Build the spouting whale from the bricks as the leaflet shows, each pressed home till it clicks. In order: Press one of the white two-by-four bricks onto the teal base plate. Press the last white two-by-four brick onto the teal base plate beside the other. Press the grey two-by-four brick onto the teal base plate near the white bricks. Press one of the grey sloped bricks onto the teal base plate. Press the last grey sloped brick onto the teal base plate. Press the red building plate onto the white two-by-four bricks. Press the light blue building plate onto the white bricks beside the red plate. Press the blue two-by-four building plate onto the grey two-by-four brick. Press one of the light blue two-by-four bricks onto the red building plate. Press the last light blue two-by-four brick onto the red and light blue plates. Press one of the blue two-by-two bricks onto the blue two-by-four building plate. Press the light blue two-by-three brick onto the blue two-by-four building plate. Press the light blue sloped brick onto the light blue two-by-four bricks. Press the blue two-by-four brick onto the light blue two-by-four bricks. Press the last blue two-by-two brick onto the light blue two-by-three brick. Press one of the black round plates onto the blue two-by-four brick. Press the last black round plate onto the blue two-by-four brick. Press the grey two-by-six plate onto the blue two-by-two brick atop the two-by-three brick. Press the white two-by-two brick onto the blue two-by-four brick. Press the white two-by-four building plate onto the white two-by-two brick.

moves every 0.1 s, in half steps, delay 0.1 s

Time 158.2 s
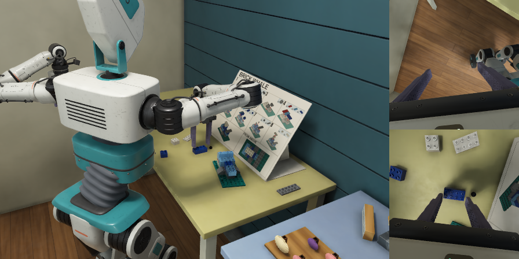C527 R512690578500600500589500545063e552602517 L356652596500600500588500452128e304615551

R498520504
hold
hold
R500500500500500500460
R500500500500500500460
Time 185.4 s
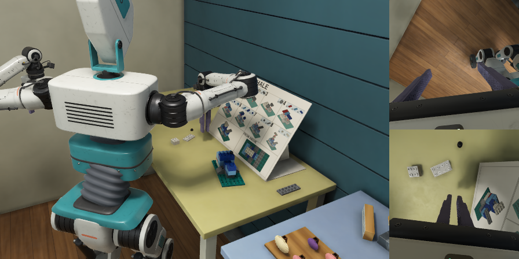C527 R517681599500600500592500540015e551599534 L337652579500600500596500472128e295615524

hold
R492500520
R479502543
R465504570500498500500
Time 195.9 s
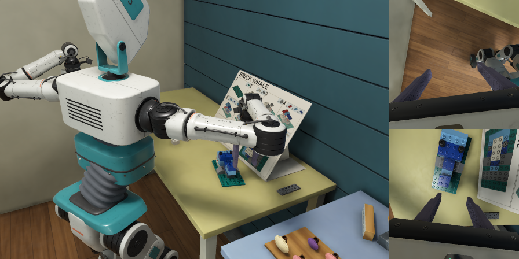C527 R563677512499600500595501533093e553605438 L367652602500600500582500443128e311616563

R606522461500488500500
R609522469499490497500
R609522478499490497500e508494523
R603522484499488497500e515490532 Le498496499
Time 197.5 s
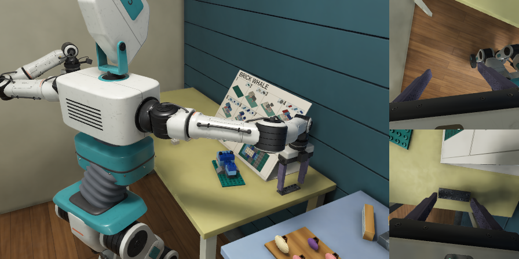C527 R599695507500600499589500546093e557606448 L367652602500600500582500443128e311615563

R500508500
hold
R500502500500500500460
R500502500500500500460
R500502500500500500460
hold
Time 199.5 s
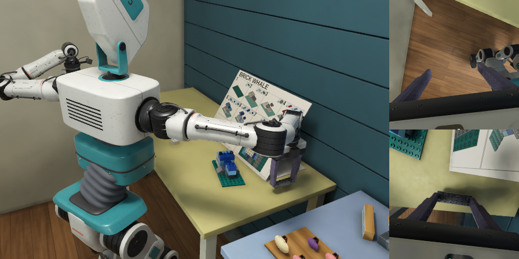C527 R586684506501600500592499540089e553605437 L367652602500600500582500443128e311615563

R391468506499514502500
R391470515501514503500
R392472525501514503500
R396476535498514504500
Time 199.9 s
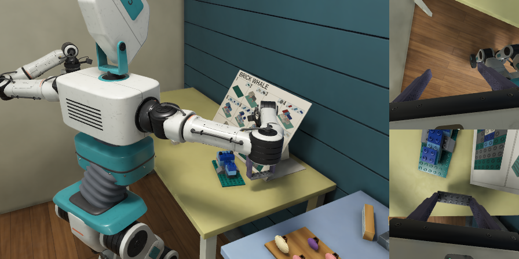C527 R563677507502600500596498529089e551606433 L367652602500600500582500443128e311615563

R407482553498514504500e524478553
R424486564499512502500e532474569
R453494563502510501500e525476572
R478506550501508503500
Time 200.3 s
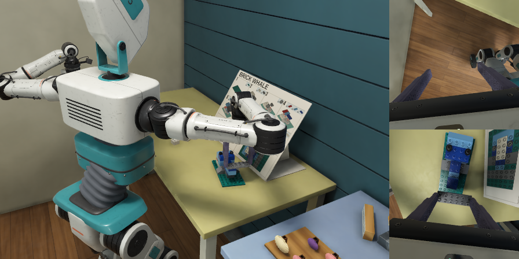C527 R544673519501600499598499520089e557601447 L367652602500600500582500443128e311615563

R494506529
hold
hold
hold
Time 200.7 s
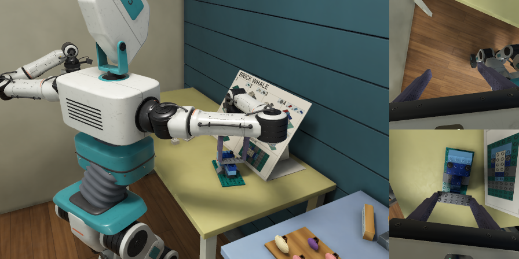C527 R543674524500600499598500517089e558600451 L367652602500600500582500443128e311615563

R501508498501498498500
R501516498
R501514498
R502508501
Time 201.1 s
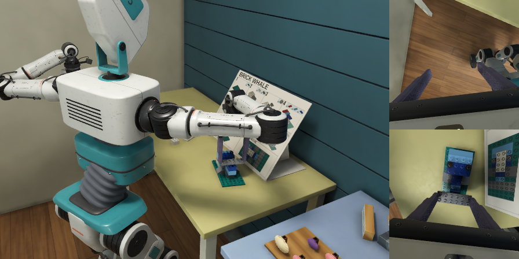C527 R543676524501600500598499518089e558601451 L367652602500600500582500443128e311615563

R500506500
R498506499
R498504499500508500500
R497502496500510500500
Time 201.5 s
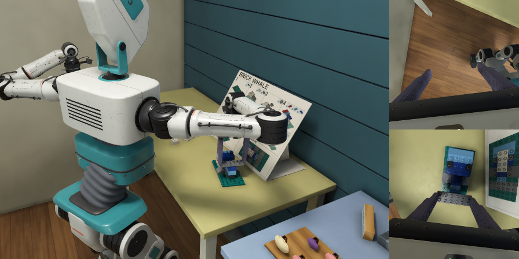C527 R543677524501600500598499517089e558601451 L367652602500600500582500443128e311615563

R502502496500494500500
R505502498500480500500
R505502503500498500500
R501502507500516500500
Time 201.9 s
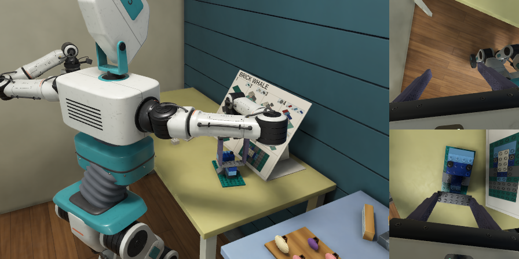C527 R543677523501600500598499522089e558601450 L367652602500600500582500443128e311615563

R497502505500502500500
R495502502500482500500
R496504498500490500500
R501506498500506500500
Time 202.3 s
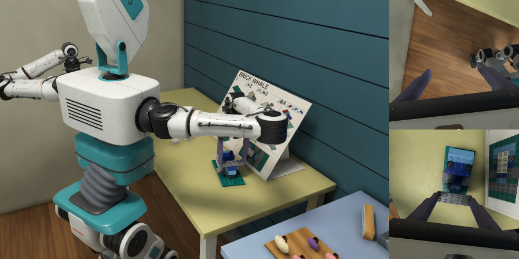C527 R543677524501600500598499522089e558601451 L367652602500600500582500443128e311615563

R504512497500508500500
R503520499
R500522500
R500522500
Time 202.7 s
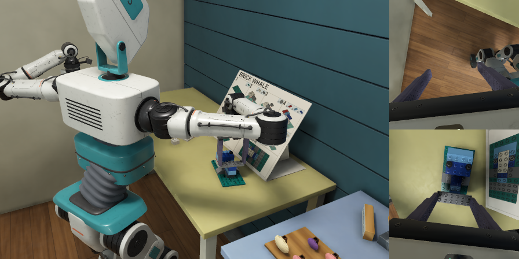C527 R543678524501600500598499519089e558602451 L367652602500600500582500443128e311615563

R500524500
hold
hold
R501512498
R501502498500502500510
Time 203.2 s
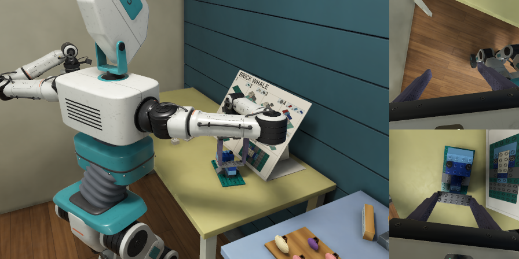C527 R543678524501600500598499519089e558602451 L367653602500600500582500443128e311615563

R501500498500502500506
hold
hold
hold
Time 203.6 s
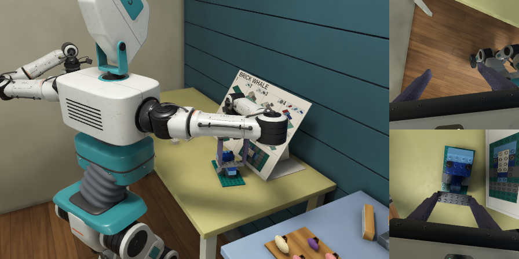C527 R543678524501600500598499518095e558602451 L367652602500600500582500443128e311615563

hold
R499496502
R493482510500498500500
R482470522500494500500
R461474548500490500500e511476556
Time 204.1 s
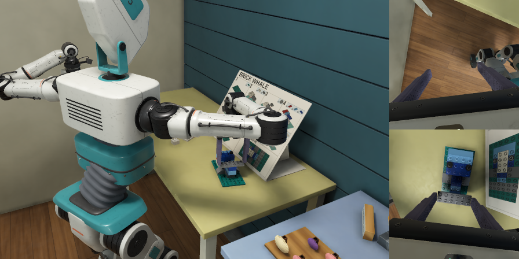C527 R541675526501600500598499520095e559600454 L367652602500600500582500443128e311615563

R442486571500488500460e513472591
R432498582499486502460e508474610
R429504587499484502460
R429508587500484500500
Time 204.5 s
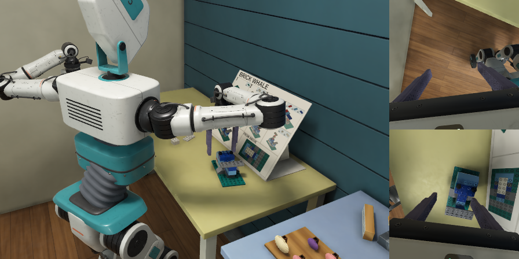C527 R529673541500600499596500529095e560595477 L367652602500600500582500443128e311615563

R428512586502486501500
R428514586502486501460
R429514587502484501475
R429516587502484501500
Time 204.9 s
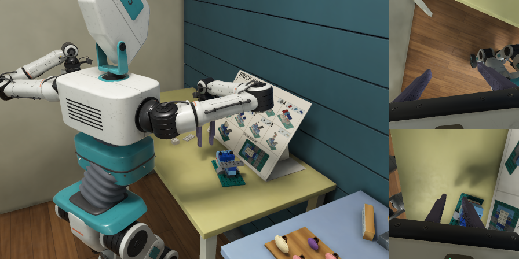C527 R513676560501600499592500540030e553596503 L367652602500600500582500443128e311615563

R429518587503484499500e451508594
R429518587503484499500e440508593
R432520586502486501500e435512585
R434522583502486501500e433520576
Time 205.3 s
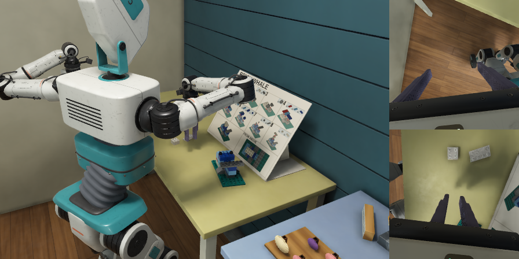C527 R497680579501600499586500550030e540598524 L367652602500600500582500443128e311615563

R438524578503486499500
R451522563503488499500
R469520542502492501500
R489514521502496501500
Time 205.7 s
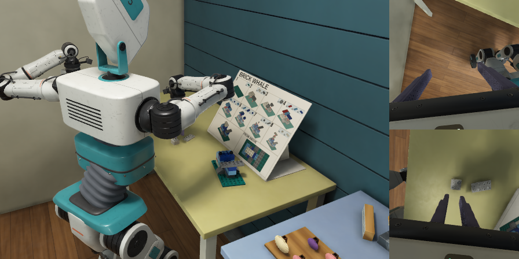C527 R483685594501600499581500559030e526603535 L367652602500600500582500443128e311615563

R499506506
R502500501
hold
R499502502
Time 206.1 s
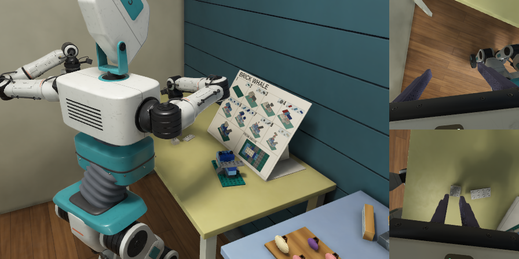C527 R483686595500600500581500559030e526603536 L367652602500600500582500443128e311615563

R495512509
R493524514502500501500
R493530512
R496530507
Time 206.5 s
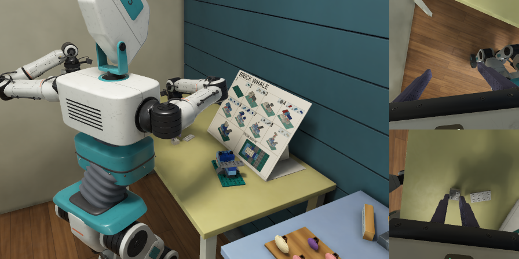C527 R482690597500600500581500559030e524606537 L367652602500600500582500443128e311615563

R500518504
R499506502
hold
R500500500500500500471
R500502500
hold
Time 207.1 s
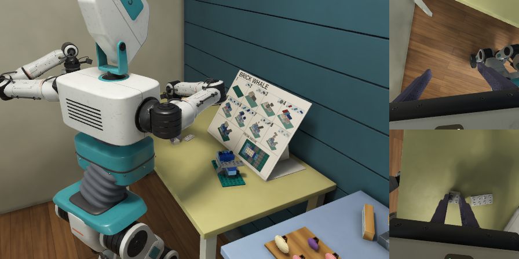C527 R481693598500600501581500559025e523608538 L367652602500600500582500443128e311615563

hold
hold
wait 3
R508480493500502500500
R518460482500506500500
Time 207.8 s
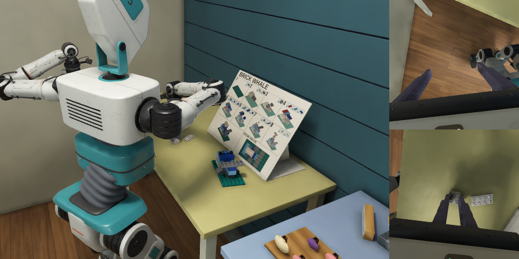C527 R482691597500600501581500559025e524607537 L367652602500600500582500443128e311615563

R538448461500512500500
R560448441500514500500
R573452430499516502500
R576458425497516501500
